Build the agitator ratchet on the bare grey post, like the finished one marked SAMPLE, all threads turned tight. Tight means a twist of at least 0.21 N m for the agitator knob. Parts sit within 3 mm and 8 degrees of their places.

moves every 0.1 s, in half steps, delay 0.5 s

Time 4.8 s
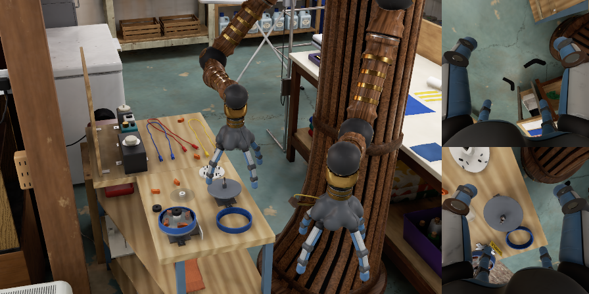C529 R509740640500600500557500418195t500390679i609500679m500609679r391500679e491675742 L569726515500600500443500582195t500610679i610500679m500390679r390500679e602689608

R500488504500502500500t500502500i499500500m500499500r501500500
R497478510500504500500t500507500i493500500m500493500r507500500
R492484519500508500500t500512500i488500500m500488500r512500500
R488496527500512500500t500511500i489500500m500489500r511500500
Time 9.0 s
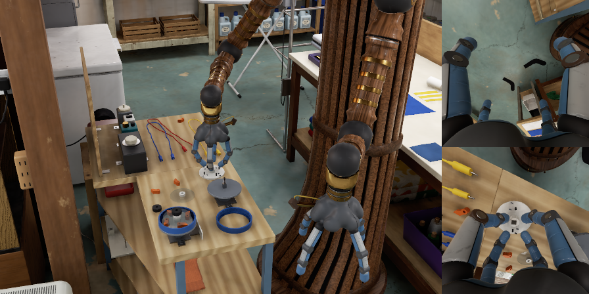C529 R488759684500600500489500401043t500468679i531500679m500531679r469500679e508681787 L569727515500600500443500582195t500610679i610500679m500390679r390500679e602691607

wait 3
R500502502
R502506502
R502510502
R502510500
R502510500
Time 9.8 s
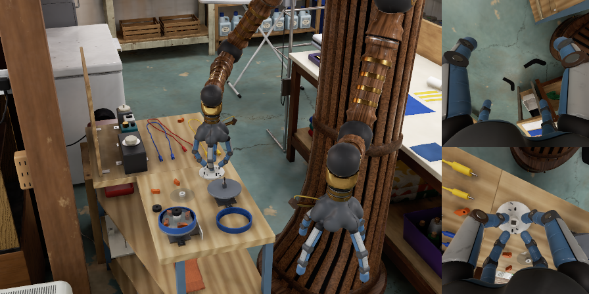C529 R489759684500600500489500401043t500468679i531500679m500531679r469500679e508681787 L569727515500600500443500582195t500610679i610500679m500390679r390500679e602691607

R502510500
R502510502
R502510502
R502510502
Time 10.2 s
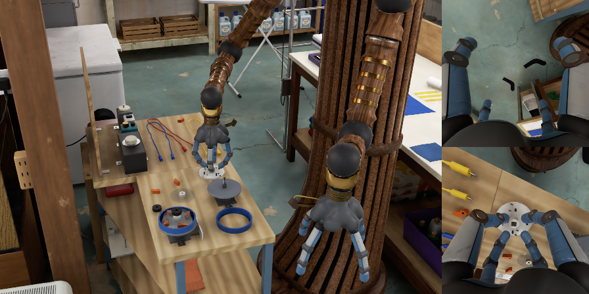C529 R489761684500600500489500401043t500468679i531500679m500531679r469500679e508682787 L569727515500600500443500582195t500610679i610500679m500390679r390500679e602691607

R502510502
R502508502
R502508500
R502510500
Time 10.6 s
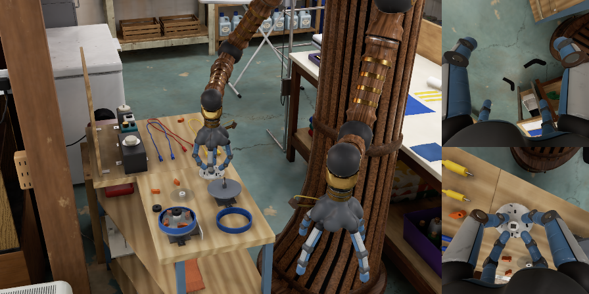C529 R489763684500600500489500401043t500468679i531500679m500531679r469500679e509682786 L569727515500600500443500582195t500610679i610500679m500390679r390500679e602691607

R502498502
R502498502
hold
hold
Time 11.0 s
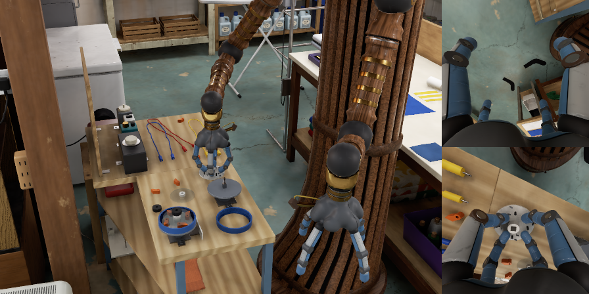C529 R489765684500600500489500401043t500469679i531500679m500531679r469500679e509682786 L569727515500600500443500582195t500610679i610500679m500390679r390500679e602691607

hold
hold
R502498500
Rt500503500i497500500m500497500r503500500
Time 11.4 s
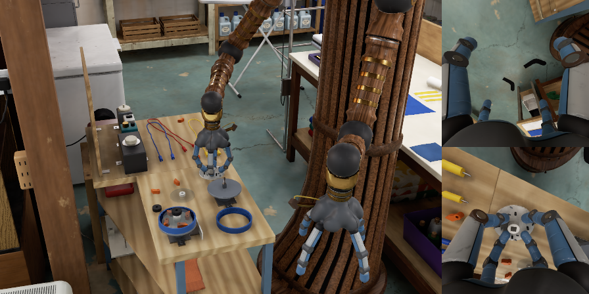C529 R489765684500600500489500401043t500469679i531500679m500531679r469500679e509682786 L569727515500600500443500582195t500610679i610500679m500390679r390500679e602691607

Rt500505500i495500500m500495500r505500500
R500498502t500505500
Rt500505500i495500500m500495500r505500500
R502498502t500505500i495500500m500495500r505500500
Rt500505500i495500500m500495500r505500500
Rt500505500i495500500m500495500r506500500
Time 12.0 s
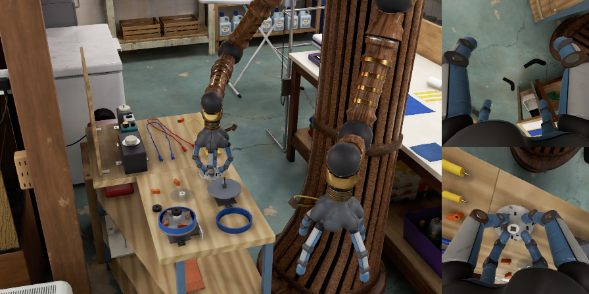C529 R489765684500600500489500401042t500469679i531500679m500531679r469500679e509682786 L569727515500600500443500582195t500610679i610500679m500390679r390500679e602691607

Rt500505500i495500500m500495500r506500500
Rt500500499i495500500m500499500r501500500
Rt500503498i496500498m500495498r505500497
Rt500508496i490500494m500489494r512500494
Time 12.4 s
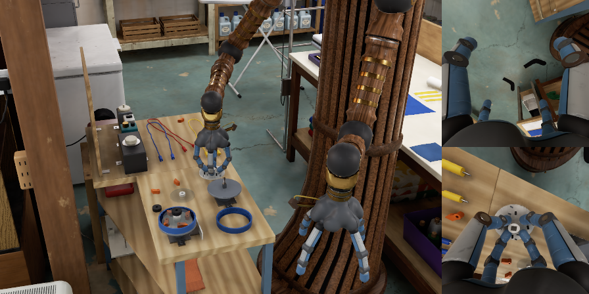C529 R489765684500600500489500401030t500476679i525500679m500525679r475500679e509682786 L569727515500600500443500582195t500610679i610500679m500390679r390500679e602691607

Rt500511495i487500492m500486492r515500492
hold
hold
R502486500i488500494
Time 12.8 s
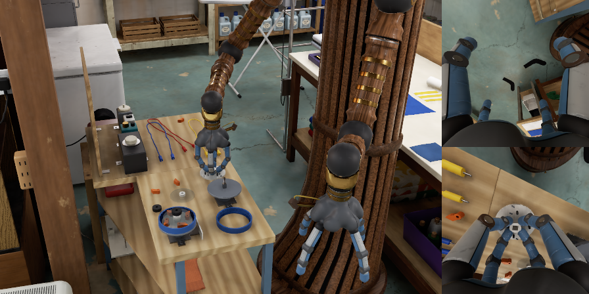C529 R489765684500600500489500401024t500478679i521500680m500522680r477500680e509682786 L569727515500600500443500582195t500610679i610500679m500390679r390500679e602691607

R502470498
R503452490500502500500
R508438477500506500500
R514436451500510500500i487500493m499486493r514500492
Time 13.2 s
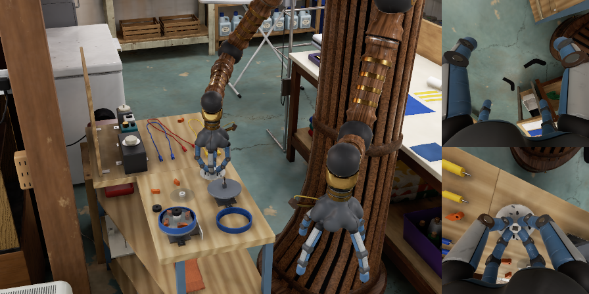C529 R489765684500600500489500401022t500480679i520500679m500521679r479500679e509682786 L569727515500600500443500582195t500610679i610500679m500390679r390500679e602691607

R520444427500512500500t500511494i485500492m499485492r516500491
R523452416502514500500t500512494i484500491m499483491r518499491
R525456414502516500500t500512493i483500490m500482490r519499490
R523460420500516500500t500511494i485500491m500484491r517499491e520528405
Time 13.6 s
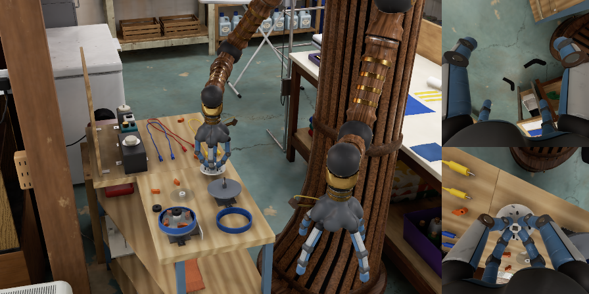C529 R489757682500600500488500401022t500480679i520500679m500521679r479500679e508682786 L569727515500600500443500582195t500610679i610500679m500390679r390500679e602691607

R522464428498514502500t500512494i483500491m500482491r519500490e523522414
R522468432498514502500e500506424
R520468431498512502500e457480432
R515478439498510502500m499482490e442468445
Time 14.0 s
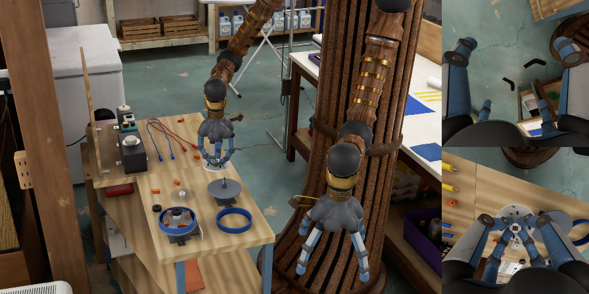C529 R493745666500600501478501402021t500480679i520500679m500521679r479500679e508686771 L569727515500600500443500582195t500610679i610500679m500390679r390500679e602691607

R510504455498508502500e467480461
R506522472498506500500e494496477
R503522490e503502492
R502514500e504502502
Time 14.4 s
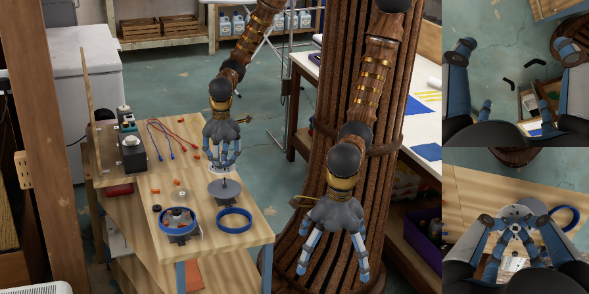C529 R498737649501600501467501406021t500480679i520500678m500521679r479500679e510690752 L569727515500600500443500582195t500610679i610500679m500390679r390500679e602691607

Rt500510495i486499493m499485492r516499492e502500504
Rt500508496i488499494m499487494r513499493
hold
hold
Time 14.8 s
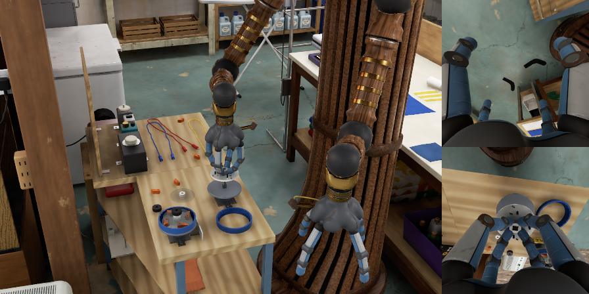C529 R500739640500600501462501408021t500480679i520500679m500521679r479500679e503686742 L569727515500600500443500582195t500610679i610500679m500390679r390500679e602691607

hold
hold
hold
R500498504
R500498506
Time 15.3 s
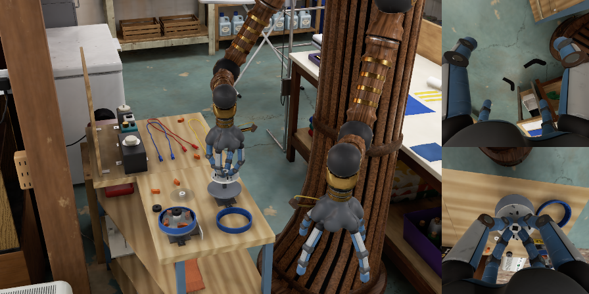C529 R500740640500600500462500408022t500480679i520500679m500521679r479500679e504687742 L569727515500600500443500582195t500610679i610500679m500390679r390500679e602691607

hold
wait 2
R500500504
R500502504
R500504504
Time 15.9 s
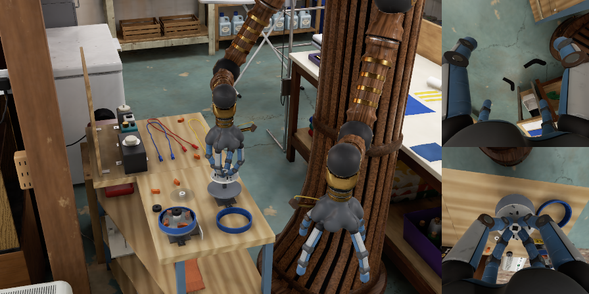C529 R500740640500600500462500407021t500480679i520500679m500521679r479500679e504687743 L569727515500600500443500582195t500610679i610500679m500390679r390500679e602691607

R500506506
R500508506
R500510504
R500510502
R500508502
R502508504
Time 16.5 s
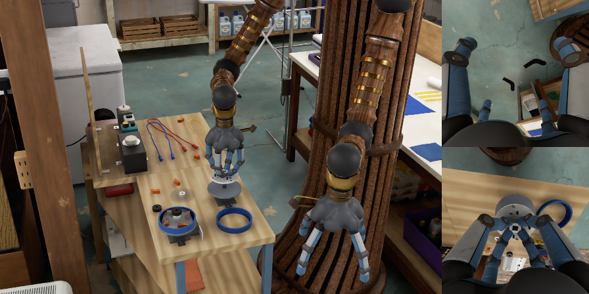C529 R500741640500600500462500407021t500480679i520500679m500521679r479500679e504687743 L569727515500600500443500582195t500610679i610500679m500390679r390500679e602691607

R502508504
R500508502
R500508502
R500508504
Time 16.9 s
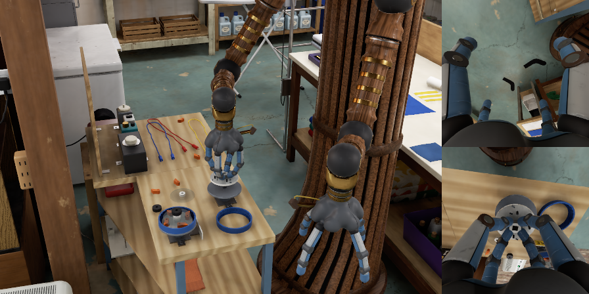C529 R500743640500600500462501408021t500480679i520500679m500521679r479500679e505687743 L569727515500600500443500582195t500610679i610500679m500390679r390500679e602691607

R500510504
R502510502
R502508502
R502508502
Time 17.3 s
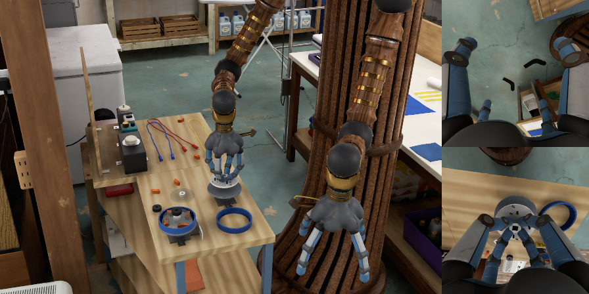C529 R500745640500600500462501408021t500480679i520500679m500521679r479500679e506688744 L569727515500600500443500582195t500610679i610500679m500390679r390500679e602691607

R502510504
R500510504m499487493r514500493
R500508504
R502508504
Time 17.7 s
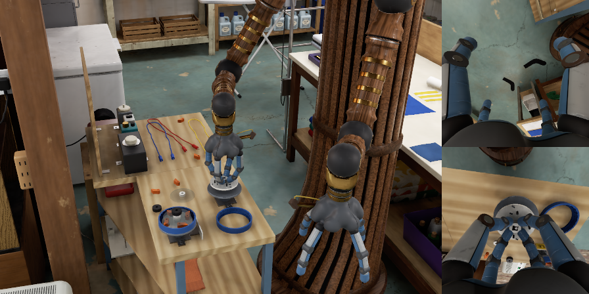C529 R499748640500600500462501408021t500480679i520500679m500521679r479500679e506688744 L569727515500600500443500582195t500610679i610500679m500390679r390500679e602691607

R502510504
R500508504t500510495i487500493m499485492r515500492
R500504504t500511494i485500492m499483491r517499491
R500502504t500512494i483500491m499481490r519499490
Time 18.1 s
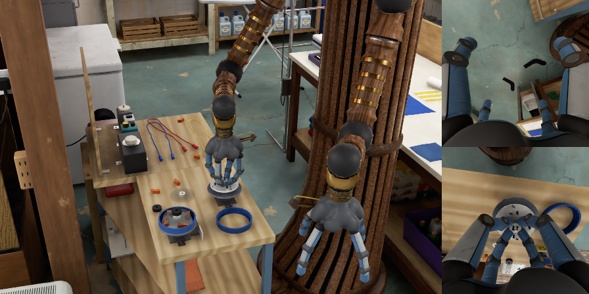C529 R500750640500600500462500407021t500480679i520500679m500521679r479500679e507689744 L569727515500600500443500582195t500610679i610500679m500390679r390500679e602691607

hold
hold
Rt500507497i490500495m499489495r510500495
Rt500501500i499500500m500499500r501500500
